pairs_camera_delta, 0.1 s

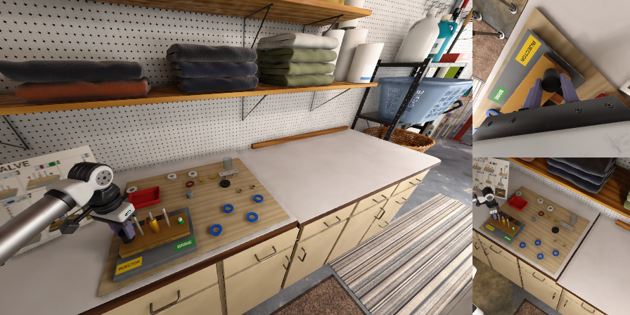R -353 238 499, 0 86 51, -97 -12 20, 35. Base. Camera 557, 0 -86 -51

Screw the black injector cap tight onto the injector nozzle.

position x=+0 y=-1 z=+1 rotation rx=+0.0 ry=+22.8 rz=+13.5 grip=-15 | base forward=+0 left=+0 turn_left=+0.0
